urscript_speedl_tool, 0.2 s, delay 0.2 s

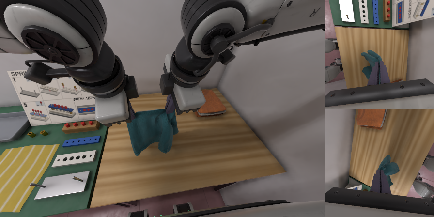R 22 264 254, -13 93 33, 24 36 -90, 2. L -102 259 224, -4 93 36, -23 -36 90, 5. Base. Head -7 46. Camera 1283, 0 72 70, 100 0 0

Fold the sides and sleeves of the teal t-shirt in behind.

speedl(in_tool([-0.012, 0.096, 0.002, -0.24, 0.02, 0.16]), a=5) # right
rq_move(255) # right
speedl(in_tool([0.015, -0.083, 0.006, 0.27, -0.04, 0.13]), a=5) # left
rq_move(247) # left
set_base([0.000, 0.000, 0.00])
set_head([0.00, 0.00])
